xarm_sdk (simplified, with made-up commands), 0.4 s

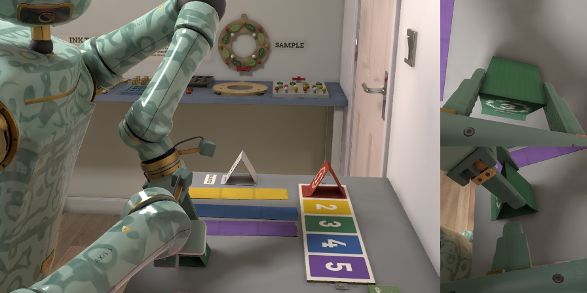R 424 -85 761, -2 82 -57, 100 2 -1, 0. L 431 15 744, 36 0 -93, -1 -100 0, 69. Base. Camera 583 -962 1200, -10 95 -29, 99 10 0
right.set_servo_cartesian([423.5, -85.1, 761.1, -179.3, -55.1, 90.5])
right.set_gripper_position(0)
left.set_servo_cartesian([431.0, 14.7, 743.6, -179.9, -21.2, -0.4])
left.set_gripper_position(531)
base.move(0.0, 0.0, 0.0)

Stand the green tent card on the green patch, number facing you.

right.set_servo_cartesian([423.5, -85.1, 760.9, -179.3, -55.1, 90.4])
left.set_servo_cartesian([447.6, 22.4, 755.2, -179.9, -21.2, -0.3])
left.set_gripper_position(504)
base.move(0.0, -0.1, 0.0)
